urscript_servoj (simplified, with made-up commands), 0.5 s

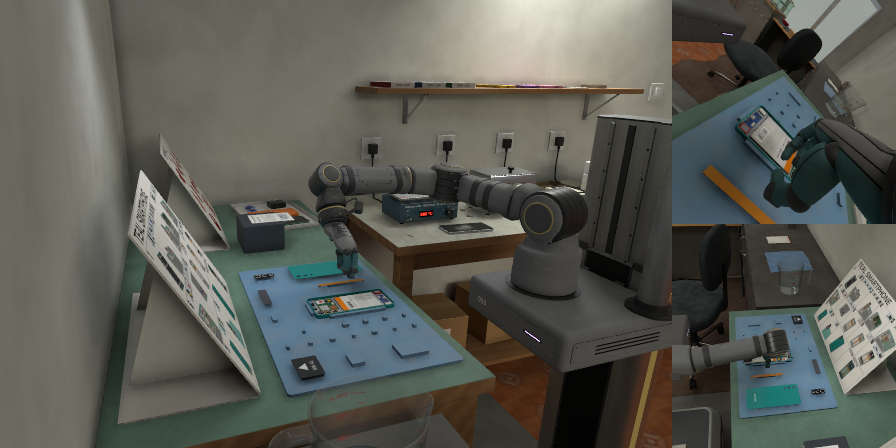R joints 74 86 93 81 -49 89 -82, 463 -129 42, 0 2 -100, 1 100 2, 8, tips 15 24 90, 15 51 91, 5 37 62. Torso joints 520. Base. Camera 804 749 452, -32 -90 -30, -94 33 1
servoj([1.2992, 1.4963, 1.6313, 1.4094, -0.8469, 1.5453, -1.4260])
rq_move(231)
set_thumb([0.015, 0.024, 0.090])
set_index([0.015, 0.051, 0.091])
set_middle([0.005, 0.037, 0.062])
set_torso([0.520])
set_base([0.000, 0.000, 0.0000])

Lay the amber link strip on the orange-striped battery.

servoj([1.2906, 1.5431, 1.6302, 1.3109, -0.8909, 1.5912, -1.4943])
rq_move(238)
set_thumb([0.015, 0.027, 0.090])
set_index([0.015, 0.053, 0.092])
set_middle([0.005, 0.036, 0.062])
set_torso([0.524])
set_base([0.000, 0.000, 0.0001])
